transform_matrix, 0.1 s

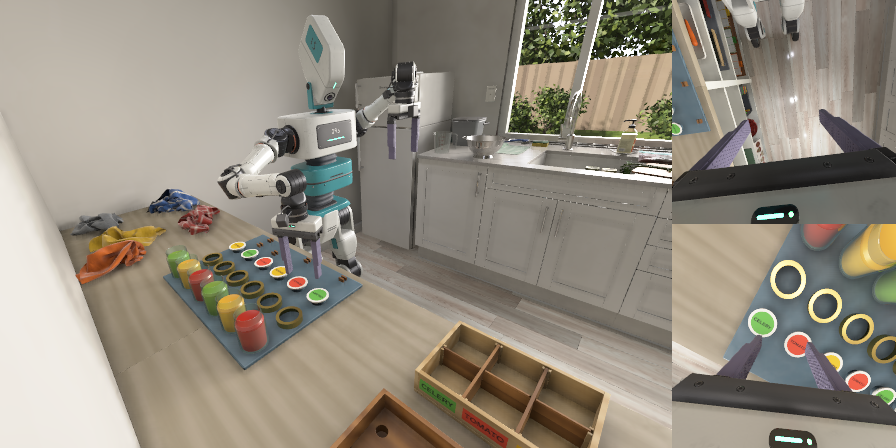R 492 -498 947, 0 0 -100, -91 -41 0, 80. L 470 22 1181, 0 0 -100, 0 100 0, 128. Base. Camera 1100 -921 1419, -67 62 -42, 70 71 -7
right matrix: 0.412 -0.911 0.003 0.492 -0.911 -0.412 0.003 -0.498 -0.002 -0.004 -1.000 0.947; gripper: 0.080
left matrix: -1.000 -0.002 0.002 0.470 -0.002 1.000 -0.001 0.022 -0.002 -0.001 -1.000 1.181; gripper: 0.128
base: 0.000 0.000 0.000

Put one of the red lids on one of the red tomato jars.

right matrix: 0.412 -0.911 0.001 0.493 -0.911 -0.412 0.003 -0.498 -0.003 -0.002 -1.000 0.946
left matrix: -1.000 -0.002 0.001 0.471 -0.002 1.000 -0.001 0.022 -0.001 -0.001 -1.000 1.181
base: -0.030 0.000 0.000
